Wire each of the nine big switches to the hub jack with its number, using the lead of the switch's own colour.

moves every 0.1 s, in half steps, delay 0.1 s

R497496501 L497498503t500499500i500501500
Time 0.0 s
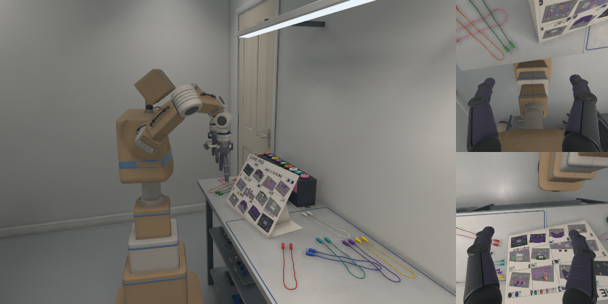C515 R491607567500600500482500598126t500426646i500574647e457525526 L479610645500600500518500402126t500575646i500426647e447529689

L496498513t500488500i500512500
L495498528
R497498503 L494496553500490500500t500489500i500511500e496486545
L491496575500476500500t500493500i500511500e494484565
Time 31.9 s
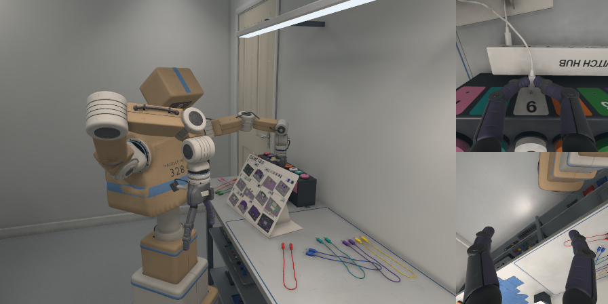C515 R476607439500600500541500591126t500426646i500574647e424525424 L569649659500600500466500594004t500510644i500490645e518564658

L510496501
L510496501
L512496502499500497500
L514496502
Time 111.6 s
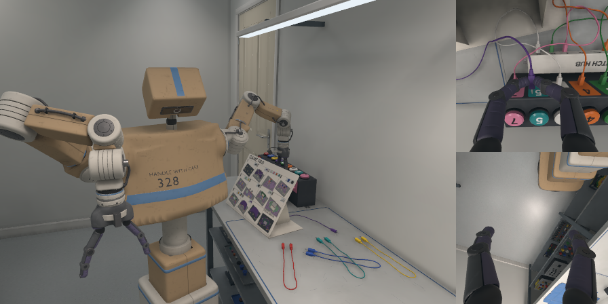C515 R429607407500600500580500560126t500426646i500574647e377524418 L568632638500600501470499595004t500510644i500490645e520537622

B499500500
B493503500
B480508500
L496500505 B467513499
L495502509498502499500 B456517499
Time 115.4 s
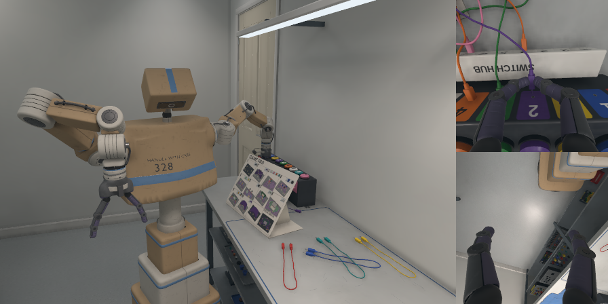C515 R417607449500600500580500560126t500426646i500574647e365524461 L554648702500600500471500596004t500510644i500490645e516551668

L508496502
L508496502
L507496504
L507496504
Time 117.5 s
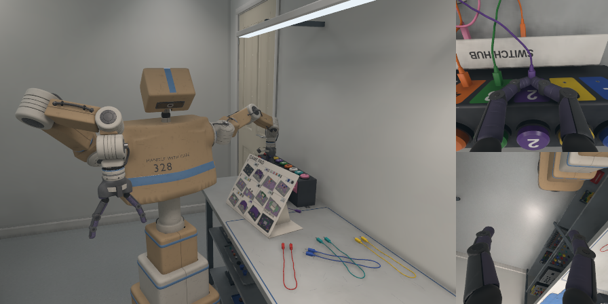C515 R416608449500600500580500560126t500426646i500574647e365524461 L561647704499600500471500596000t500506642i500492645e526556664

L499476489t500513504i500491502
L497464484t500513504i500488503
L497454482t500509502i500489502
L498450480499500497500t500504501i500497501
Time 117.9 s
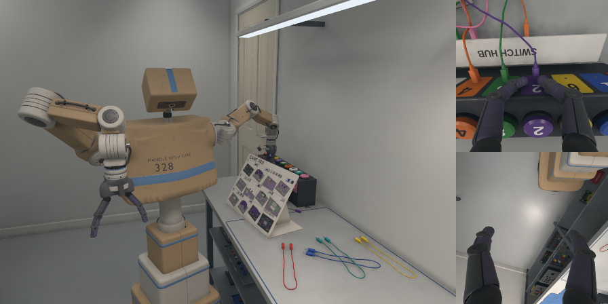C515 R417607450500600500580500560126t500426646i500574647e365524461 L561642701500600500471500596019t500519646i500484646e522551665

L498448479t500499500
L501440469499506496500t500497499i500502500
L505434458499514496500t500497499
L506434441499520496500
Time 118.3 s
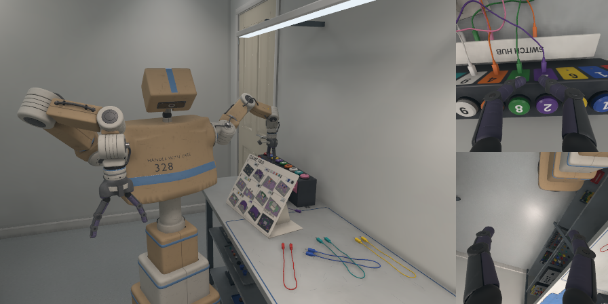C515 R417607449500600500580500560126t500426646i500574647e365524461 L562630695503600500474500597020t500519646i500482647e518542664

L511444426498526493500t500499500
L516464417498532493500
L519482407498536493500
L522500398498542493500
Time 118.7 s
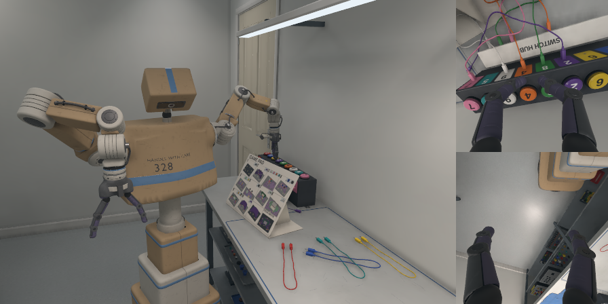C515 R417607449500600500580500560126t500426646i500574647e365524461 L566620678507600500496501600019t500518646i500483647e511532661

L522512392497548495500
L523516388497552495500
L524514390499552497500
L524512386500554500500
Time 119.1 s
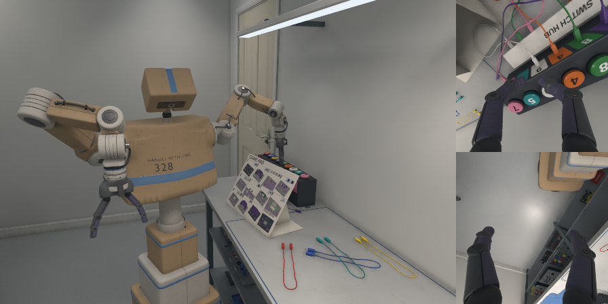C515 R417607449500600500580500560126t500426646i500574647e365524461 L572623654510599496532501595019t500518646i500483647e513530660

L524510384502552501500
L522508390504548501500
L520508397506544502500
L518522411506536502500
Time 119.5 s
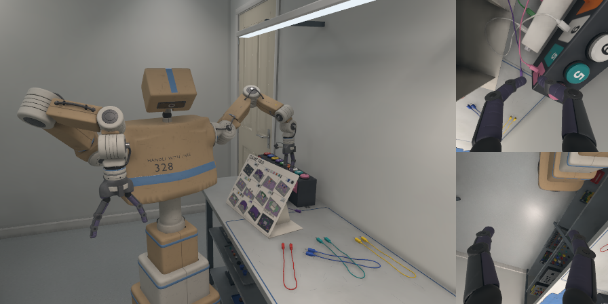C515 R417607449500600500580500560126t500426646i500574647e365524461 L578626627506600497568498573019t500518646i500483647e529532651

L515542425506530502500
L512556447504524499500
L508562467504518499500
L506564481503514499500
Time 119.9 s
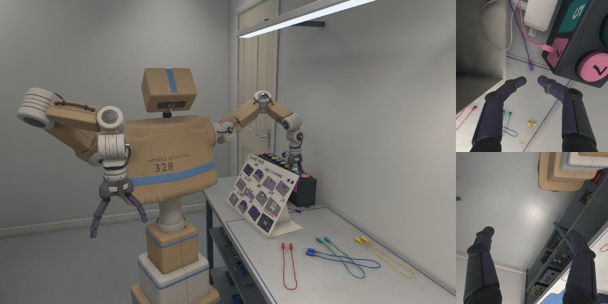C515 R417607449500600500580500560126t500426646i500574647e365524461 L581637615505600500580496560019t500518646i500483647e539538646

L503558490503510499500
L501554496
L501550498
L498542499
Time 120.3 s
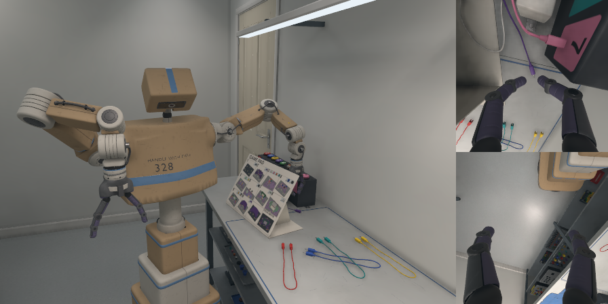C515 R417607449500600500580500560126t500426646i500574647e365524461 L582650612504600501584496555019t500518646i500483647e547548643

L500530500
L498516499
hold
L497496501
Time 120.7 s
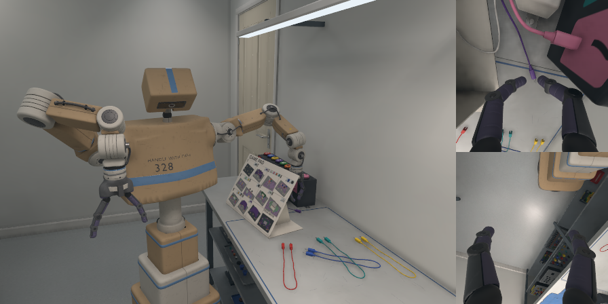C515 R417607449500600500580500560126t500426646i500574647e364524461 L583657612505600501584495555019t500518646i500483647e549553642

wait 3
L497496501
L497496503
hold
hold
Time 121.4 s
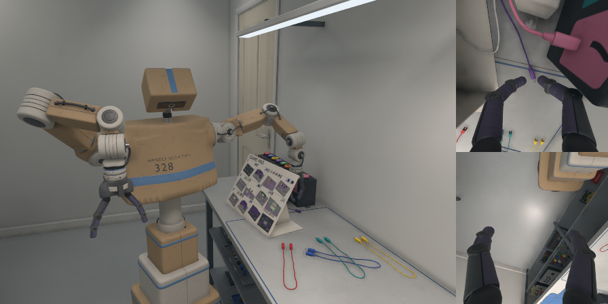C515 R417607449500600500580500560126t500426646i500574647e365524461 L583657612505600501584495555019t500518646i500483647e549553642

L497496501
hold
L498500499502496501500
L501512496501488503500
L505524491499480504500
L510534488496472505500
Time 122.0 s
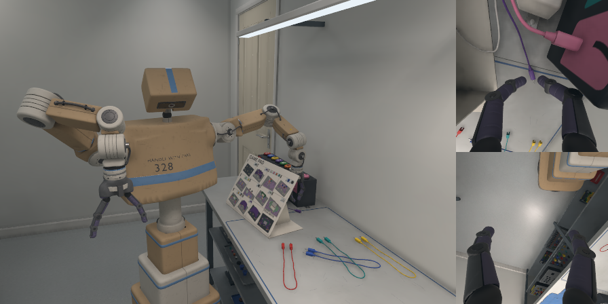C515 R417607449500600500580500560126t500426646i500574647e365524461 L583658612504600502581496558019t500518646i500483647e550556642

L507538490498472506500
L502540494499480504500
L499534497500488500500
L498524499
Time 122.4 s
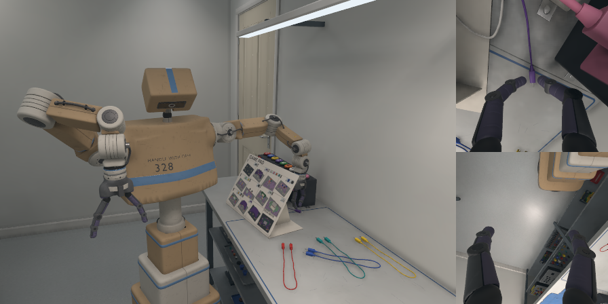C515 R417607449500600500580500560126t500426646i500574647e365524461 L585667610499600501569500572019t500518646i500483647e552568640

L498514499
L497508501
L497502501
hold
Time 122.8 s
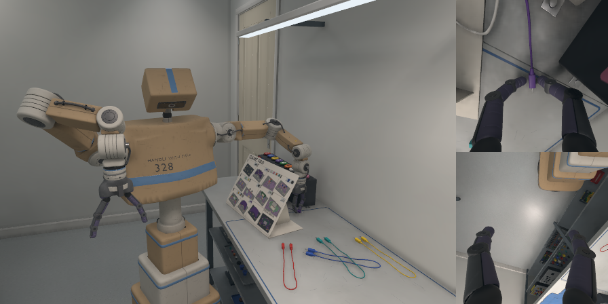C515 R417607449500600500580500560126t500426646i500574647e364524461 L585671610500600501568500574019t500518646i500483647e552572640

hold
Lt500495500i500505500
hold
Lt500495500i500505500
Lt500496500i500505500
